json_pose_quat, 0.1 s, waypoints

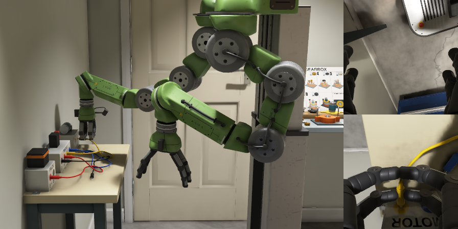R 572 -440 34, 0 0 -100, 2 100 0, 0, tips 18 -7 128, 18 4 128, -18 11 130, -18 -12 131. L 256 112 76, 4 -9 -100, -93 35 -7, 126, tips 18 74 147, 18 -74 147, -18 -74 147, -18 74 147. Base. Camera 281 1348 550, -4 -97 -22, -100 4 1
{"right": {"position": [0.572, -0.440, 0.034], "rotation": [0.002, -0.009, -1.000, -0.002], "gripper": 0.000, "thumb": [0.018, -0.007, 0.128], "index": [0.018, 0.004, 0.128], "middle": [-0.018, 0.011, 0.130], "ring": [-0.018, -0.012, 0.131]}, "left": {"position": [0.256, 0.112, 0.076], "rotation": [0.009, 0.568, -0.822, 0.047], "gripper": 0.126, "thumb": [0.018, 0.074, 0.147], "index": [0.018, -0.074, 0.147], "middle": [-0.018, -0.074, 0.147], "ring": [-0.018, 0.074, 0.147]}, "base": [0.000, 0.000, 0.000]}

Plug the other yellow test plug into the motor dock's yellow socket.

{"right": {"position": [0.576, -0.441, 0.035], "rotation": [0.000, -0.009, -1.000, -0.001], "thumb": [0.018, -0.009, 0.129], "index": [0.018, 0.007, 0.129], "middle": [-0.018, 0.009, 0.128], "ring": [-0.018, -0.008, 0.129]}, "left": {"position": [0.257, 0.112, 0.076]}, "base": [0.000, 0.000, 0.001]}
